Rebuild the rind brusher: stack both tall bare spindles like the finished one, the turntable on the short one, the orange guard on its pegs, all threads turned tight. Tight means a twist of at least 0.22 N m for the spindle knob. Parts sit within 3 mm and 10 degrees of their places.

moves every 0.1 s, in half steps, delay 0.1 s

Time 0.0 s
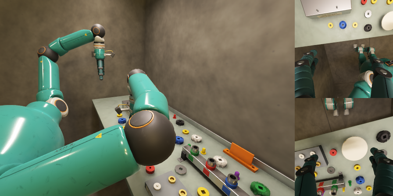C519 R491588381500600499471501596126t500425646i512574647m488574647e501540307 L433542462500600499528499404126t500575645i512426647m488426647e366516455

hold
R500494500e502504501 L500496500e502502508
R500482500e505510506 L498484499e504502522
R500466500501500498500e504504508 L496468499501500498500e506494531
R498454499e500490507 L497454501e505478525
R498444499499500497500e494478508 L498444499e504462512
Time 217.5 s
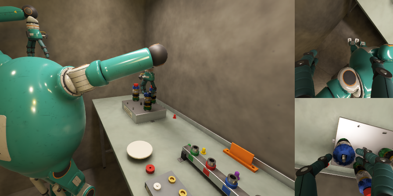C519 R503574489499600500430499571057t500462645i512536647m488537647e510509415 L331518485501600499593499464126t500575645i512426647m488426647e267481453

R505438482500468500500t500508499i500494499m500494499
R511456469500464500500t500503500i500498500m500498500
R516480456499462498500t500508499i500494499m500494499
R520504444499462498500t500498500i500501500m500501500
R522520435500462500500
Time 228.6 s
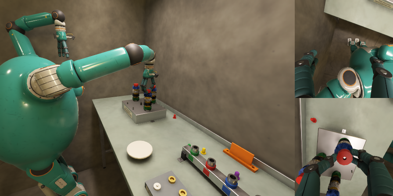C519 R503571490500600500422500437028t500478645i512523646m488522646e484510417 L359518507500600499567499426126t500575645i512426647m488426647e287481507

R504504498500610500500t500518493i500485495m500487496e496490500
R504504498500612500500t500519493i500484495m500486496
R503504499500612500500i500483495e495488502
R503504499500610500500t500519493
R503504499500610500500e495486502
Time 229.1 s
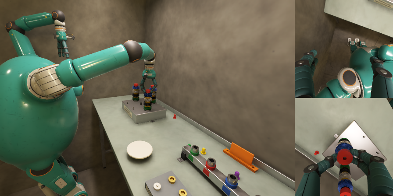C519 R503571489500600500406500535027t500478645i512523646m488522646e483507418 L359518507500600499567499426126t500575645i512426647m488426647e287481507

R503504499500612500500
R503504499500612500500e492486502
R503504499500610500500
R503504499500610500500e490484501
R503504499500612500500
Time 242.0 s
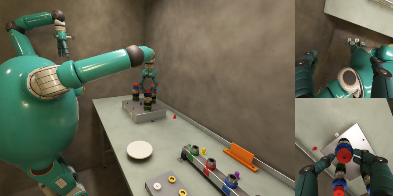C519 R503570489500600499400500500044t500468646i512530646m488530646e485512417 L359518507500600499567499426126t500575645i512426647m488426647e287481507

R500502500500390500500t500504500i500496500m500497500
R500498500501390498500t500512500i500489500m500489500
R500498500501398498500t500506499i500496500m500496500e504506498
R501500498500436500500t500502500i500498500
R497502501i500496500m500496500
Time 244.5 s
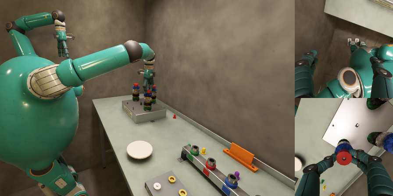C519 R502571490499600500552500586027t500477645i512519646m488522646e483507417 L359518507500600499567499426126t500575645i512426647m488426647e287481507

R505498496500604500500
R505498496500604500500e492484502
R505500496500604500500t500515495
R503498495500604500500
R503498495500602500500e492484507
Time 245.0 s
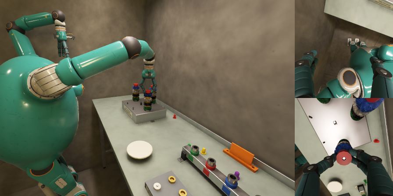C519 R503571490500600501600500506027t500477645i512519646m488522646e481503418 L359518507500600499567499426126t500575645i512426647m488426647e287481507

R502500497497602501500
R500498496499602502500
R500498496500604500500e491484504
R500498496500604500500
R498498496500602500500e486482508
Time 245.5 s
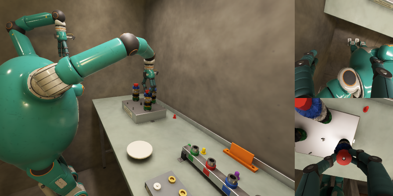C519 R503572490501600500561500421027t500476645i512519646m488522646e478499420 L359518507500600499567499426126t500575645i512426647m488426647e287481507

R498498496499602502500
R498498499499596502500
R498498499500560500500
hold
R498498499500504500500
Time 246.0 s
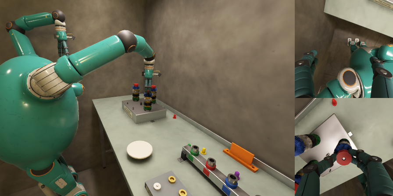C519 R503572489501600500491500400027t500476645i512519646m488522646e476496421 L359518507500600499567499426126t500575645i512426647m488426647e287481507

Re496494502
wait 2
Rt500512496i500493498m500490497
R497496501t500504499i500498499m500496499
Rt500499500i500501500m500501500
R497494501500492500500t500498500i500502500m500502500
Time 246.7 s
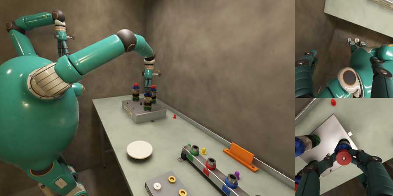C519 R503572489501600500490500400028t500476645i512519646m488522646e475496422 L359518507500600499567499426126t500575645i512426647m488426647e287481507

R498494499500454500500t500497500i500503500m500503500
R498498499500412500500t500496500i500504500m500504500
R500502500500394500500t500493500i500509500m500506500e512514491
R503502499500390500500t500495500
R501500498500390500500t500498500m500504500
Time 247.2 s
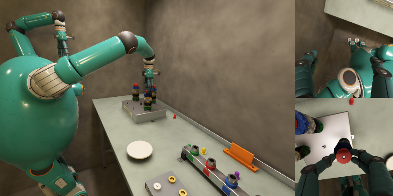C519 R503571489500600500544500410038t500470646i512525646m488527647e477498420 L359518507500600499567499426126t500575645i512426647m488426647e287481507

R501500498501390498500e511512493
R500500500501390498500
R500500500498390499500
R500502500498390499500e508514498
R500500500500390500500
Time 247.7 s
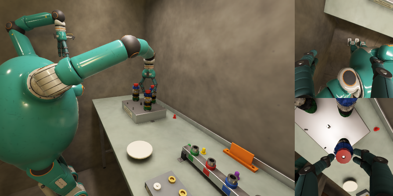C519 R503571489500600500600500492045t500468646i512531647m488530647e481502418 L359518507500600499567499426126t500575645i512426647m488426647e287481507

R500498500500390500500
R500500500500392500500e506512497
R500500500500392500500
R500500500501390498500
R501500498500390500500e505512496
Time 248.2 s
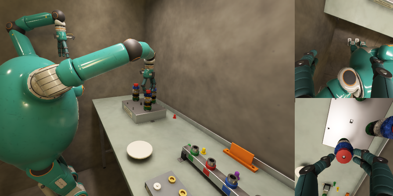C519 R503571489500600500558500582045t500468646i512531647m488530647e483506417 L359518507500600499567499426126t500575645i512426647m488426647e287481508

R500500500500390500500
R499500502500390500500
R500502500498392499500e503510499
R500500500501390498500
R500498500500390500500
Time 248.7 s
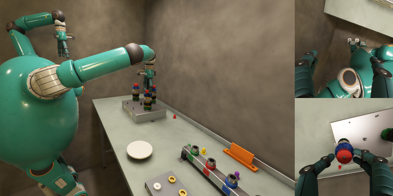C519 R503571489499600500459500591045t500468646i512531647m488530647e484510417 L359518507500600499567499426126t500575645i512426647m488426647e287481507

R500500500500390500500e502508501
R499500502500390500500
R500498500501390498500
R500502500501390498500e503508499
R501502498500390500500
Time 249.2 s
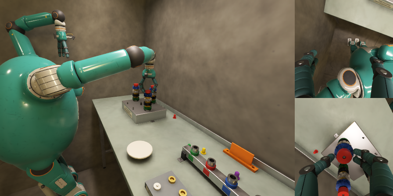C519 R503571489500600500401500511045t500468646i512531647m488530647e485512417 L359518507500600499567499426126t500575645i512426647m488426647e287481507

R500500500498390499500t500505500i500496500m500496500
R500502500498390499500t500512500i500488500m500489500e503508499
R500500500501398498500t500507498i500495499m500495499
R500500500501436498500t500503500i500498500m500498500
R497500501500478500500t500502499i500498500m500498500
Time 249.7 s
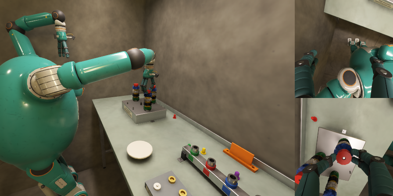C519 R503571489501600500438500421032t500475646i512523646m488524647e486515416 L359518507500600499567499426126t500575645i512426647m488426647e287481507

R497502501t500512497i500492498m500492498
R497502501500508500500t500521493i500485496m500485496
R497502501500546500500t500527489i500482494m500481493
R498502499499586502500t500525490i500485495e497490501
R496500500501606503500t500523491
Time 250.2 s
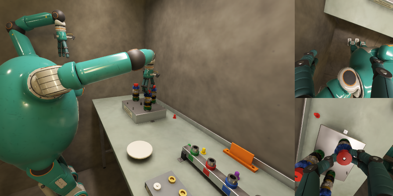C519 R503571489501600500435500424027t500477645i512520645m488522646e486515416 L359518507500600499567499426126t500575645i512426647m488426647e287481507

R497500501500612500500t500522491i500487495m500482494
R497500501500612500500t500521492i500487496m500483495e495490502
R499500502500610500500
R501500503502610501500t500520492i500488496
R501500503502610501500e496488502
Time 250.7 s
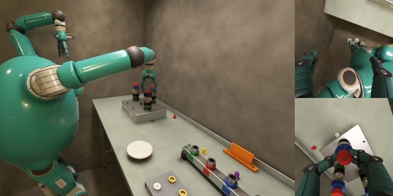C519 R503571489500600499401500515027t500478645i512520646m488523646e485512416 L359518507500600499567499426126t500575645i512426647m488426647e287481507

R501500503500610500500t500519493m500484495
R502500504500610500500
R502500504500610500500i500488496e496488502
R505500503500612500500
R505500503500612500500e495486502
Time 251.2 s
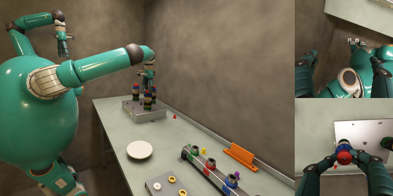C519 R502571489499600500462500593027t500477645i512520646m488523646e484510417 L359518507500600499567499426126t500575645i512426647m488426647e287481507

R506500501501610498500
R507500499501610498500e493486501
R507500499500612500500
R507500499500612500500e492484502
R508500498500610500500
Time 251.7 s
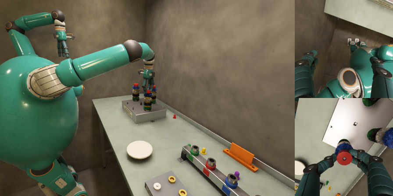C519 R502571489500600500561500579027t500477645i512520646m488523646e483506417 L358518507500600499567499426126t500575645i512426647m488426647e287481507

R506500497500610500500t500518493
R507500495500610500500e492482502
R506500494500610500500e489480503
R504500493500612500500e490482501
R503500495500612500500e491484504
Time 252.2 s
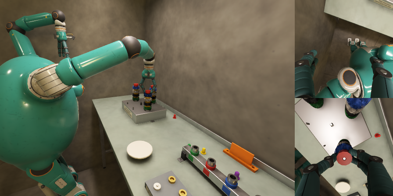C519 R502572490500600501599500488027t500477645i512520646m488522646e480502419 L359518507500600499567499426126t500575645i512426647m488426647e287481507

R501500494499610502500
R501500494499610502500
R499500493499610502500e486482508
R498500495499610502500
R498500496500604500500
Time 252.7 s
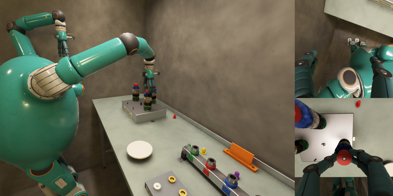C519 R503572490500600500540500408027t500477645i512520646m488522646e478498420 L359518507500600499567499426126t500575645i512426647m488426647e287481507

R498500496500564500500
R497500498499522502500
hold
R497500498500500500500
hold
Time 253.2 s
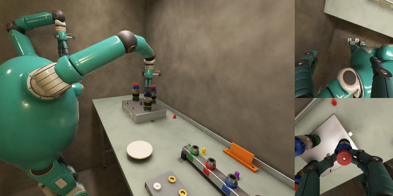C519 R503572489500600500491500400027t500477645i512520646m488522646e476497421 L359518507500600499567499426126t500575645i512426647m488426647e287481507

hold
R497498498t500514495i500492497m500489496
Rt500505499i500497499m500496499
R497496498t500499500i500501500m500501500
R497496498500492500500t500498500i500502500m500502500
R497496498500454500500t500497500i500503500m500503500e501500498
R498498499500412500500t500497500i500504500m500504500
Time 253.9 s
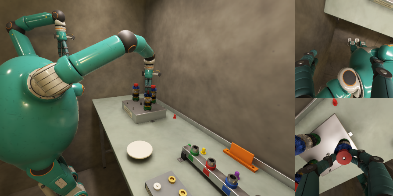C519 R503571489501600500498500400032t500474646i512522646m488524646e476497421 L359518507500600499567499426126t500575645i512426647m488426647e287481507

R500500500498394499500t500495499i500508500m500506500
R501502498498390499500i500509500e513514494
R501500498500390500500t500497500i500506501
R500498500500390500500
R500498500501390498500m500501500e508512493
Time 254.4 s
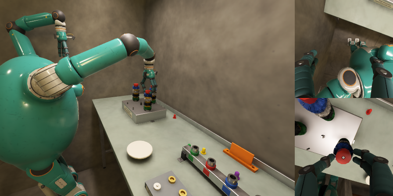C519 R503571489500600500583500444045t500468645i512531646m488530646e479500419 L359518507500600499567499426126t500575645i512426647m488426647e287481507

R500500500500390500500i500499500
R500500500500390500500
R500504500500390500500e509514496
R500500500500390500500
R500498500499390497500
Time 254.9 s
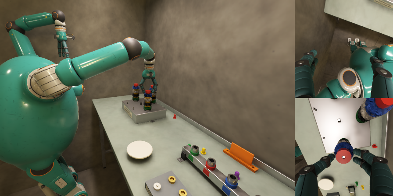C519 R503571489500600501590500543045t500468646i512531647m488530646e482504418 L359518507500600499567499426126t500575645i512426647m488426647e287481507

R500500500501390498500e506512497
R500502500500390500500
R500500500500390500500
R501502498498392499500e504512500
R500500500498390499500
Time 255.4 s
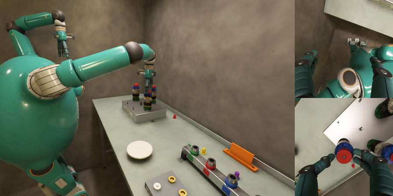C519 R503571489500600501508499600045t500468646i512531647m488530646e484508417 L359518507500600499567499426126t500575645i512426647m488426647e287481507

R500500500500390500500
R500502500500390500500e505510498
R500500500500390500500
R500498500500390500500
R500498500501392498500e501506498
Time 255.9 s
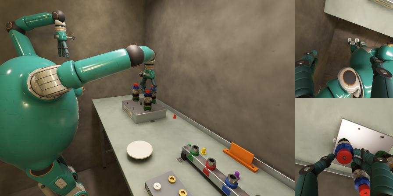C519 R503571489499600500418500558045t500468646i512531647m488530646e485511417 L359518507500600499567499426126t500575645i512426647m488426647e287481507

R500500500501392498500
R500500500500390500500
R500504500498390499500e503508502
R500500500501390498500t500504500i500496500m500496500
R500498500500390500500t500512500i500488500m500489500
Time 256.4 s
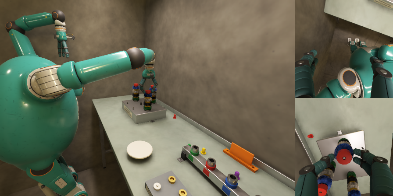C519 R503571489500600500409500459045t500468646i512530647m488530646e486514417 L359518507500600499567499426126t500575645i512426647m488426647e287481507

R500498500500398500500t500506498i500495499m500495499e500506500
R499502502500436500500t500502500i500498500m500498500
R497504501500476500500t500503499i500499500m500499500
Rt500513497i500491498m500491498
R500502500500508500500t500522492i500484495m500484495
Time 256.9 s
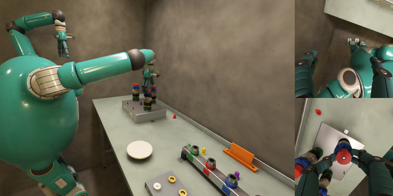C519 R503571489500600500448500415033t500474645i512524646m488524646e486515416 L359518507500600499567499426126t500575645i512426647m488426647e287481507

R499502497500546500500t500526490i500481494m500482494
R499502497500586500500t500522491i500484494m500485495
R499500497500604500500t500523491i500483494m500485495e497488501
R501500498499610502500t500524490m500484495
R501500498499608502500
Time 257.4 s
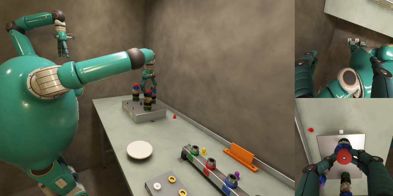C519 R503572489500600500407500462028t500476645i512521646m488521646e486514416 L359518507500600499567499426126t500575645i512426647m488426647e287481507

R500500500500608500500t500523491e497488501
R500500500500608500500t500517494i500487496m500488496
R500500500500608500500t500516495i500488497m500489497
R500500500500608500500e496488500
R500500500500608500500i500488496m500489497
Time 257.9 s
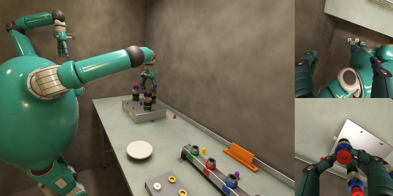C519 R503572489500600500419500559028t500477645i512522646m488522646e485512417 L359518507500600499567499426126t500575645i512426647m488426647e287481507

R502502501500608500500
R502502501502608501500e496488502
R502500501502608501500
R502500501500608500500t500518494i500486496m500487496
R503500499500608500500t500520492i500484495m500485495e494486503
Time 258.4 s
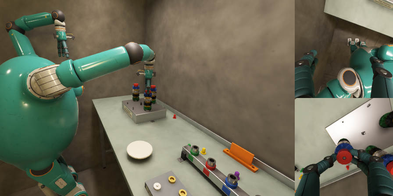C519 R502572489500600500508500600028t500477645i512522646m488522646e484509417 L359518507500600499567499426126t500575645i512426647m488426647e287481507

R503500499500600500500t500521492i500483494
R504500500500562500500
R504500500500522500500i500484494
hold
hold
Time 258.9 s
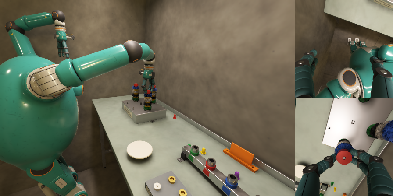C519 R502572489500600500562500579028t500477645i512522646m488521646e483507417 L359518507500600499567499426126t500575645i512426647m488426647e287480507

R503500499500516500500
R501500498500534500500
R501500498500550500500e497488498
R501500498500558500500t500518493i500486495m500488496
R501500498500540500500t500519493i500485495m500487496
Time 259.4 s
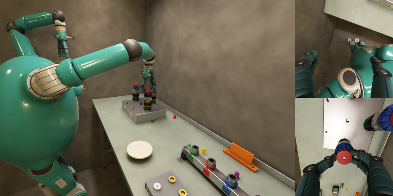C519 R502572489500600500582500558028t500477645i512522646m488521646e482506417 L359518507500600499567499426126t500575645i512426647m488426647e287481507

R501500498500516500500t500520492i500484495m500486495
hold
hold
R501500498500544500500
R501500498500584500500e492486502
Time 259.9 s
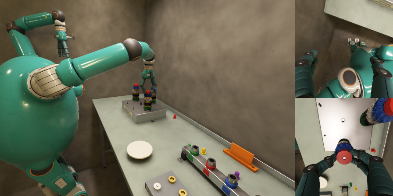C519 R502572489500600500590500543028t500477645i512522646m488521646e482505417 L359518507500600499567499426126t500575645i512426647m488426647e287481507

R501500498500564500500
R503500499500524500500
Rt500521492m500484495
hold
R502500497500510500500
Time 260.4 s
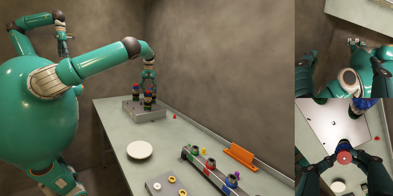C519 R502572490500600501600500508027t500477645i512520646m488522646e481503418 L359518507500600499567499426126t500575645i512426647m488426647e287481507

R502500497500548500500
R502500497500580500500
R501500494499562502500t500519493i500489496e494488503
Rt500518493i500491496
Rt500517494i500492497m500484495
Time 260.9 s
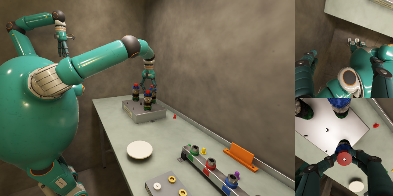C519 R503572490500600501595500468025t500478645i512517646m488523646e480502419 L359518507500600499567499426126t500575645i512426647m488426647e287481507

hold
Rt500512496i500495498m500488497
Rt500504499i500498499m500496499
R498498492t500499500i500501500m500501500
Rt500498500i500502500m500502500
Rt500497500i500503500m500503500
Rt500497500i500503500m500504500
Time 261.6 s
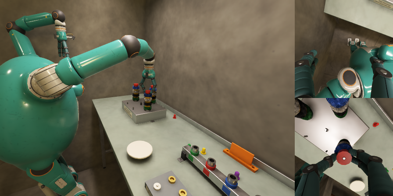C519 R503572490500600501595500467030t500475645i512520646m488525647e480501419 L359518507500600499567499426126t500575645i512426647m488426647e287481507

Rt500492500i500511500m500506500
Ri500512500
Rt500496500i500511500
R500498500t500498500i500505500m500503500
R501490498500494500500t500490500i500510500m500511500
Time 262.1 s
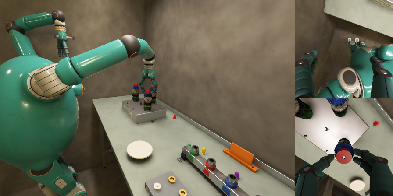C519 R503572489500600500594500467047t500467645i512532646m488531647e480501418 L359518507500600499567499426126t500575645i512426647m488426647e287481507

R499482493500488500500t500482500i500516500m500518500
R496486475500480500500t500476500i500524500m500525500
R494498453500470500500t500472500i500523500m500527500
R493510436500466500500t500473500i500523501m500526500
R492520429500464500500t500482500i500514501
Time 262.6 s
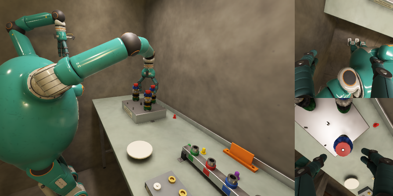C519 R502569484500600500598500482094t500444646i512555647m488555647e482499412 L359518507500600499567499426126t500575645i512426647m488426647e287481507

R492526424500464500500i500510500m500510499
R491530423500464500500t500497499i500506499
R490532421498464499500e508502426
R491532419498466499500e504502429
R491532419499466502500e502508428
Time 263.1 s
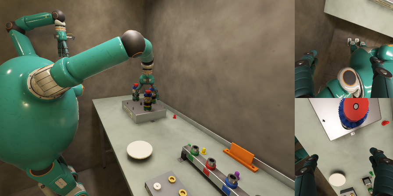C519 R500576463501600501599499516126t500425646i512573647m488573647e486499391 L359518507500600499567499426126t500575645i512426647m488426647e287481507

R491536419499464502500
R493532420500464500500
R492534417497464501500
R491534419497464501500
R493534420500464500500
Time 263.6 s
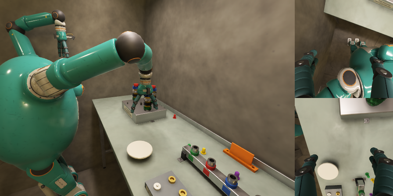C519 R497585440500600500588500548126t500425645i512573647m488573647e486503370 L359518507500600499567499426126t500575645i512426647m488426647e287481507

R493534420500466500500
R491532419500466500500
R491534419498464499500
R491534419498464499500
R490534421497464501500
